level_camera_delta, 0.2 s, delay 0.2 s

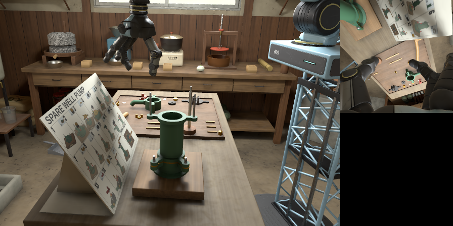R -105 221 975, -2 100 2, -85 -3 53, 81, tips 0 -60 176, 30 124 157, 0 44 174, -30 124 158. Base. Camera 1392, 1 37 93, 100 -2 0

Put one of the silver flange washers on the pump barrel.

R448530606499440500469t500515495i500500499m500482486r500501499
